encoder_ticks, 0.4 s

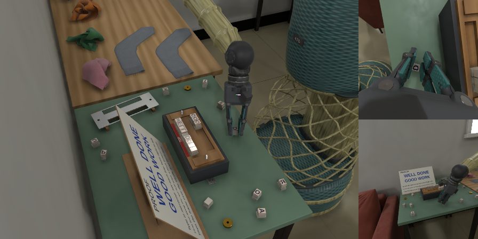R joints 106 15 73 119 81 51 43, 558 220 43, 16 39 -91, 91 -41 -1, 19. Torso joints 486. Camera 973 863 822, -24 -67 -70, -94 35 -2
3251,2221,2873,3401,2965,2632,2536,19,486

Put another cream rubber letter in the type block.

3270,2242,2915,3360,3072,2653,2374,0,486
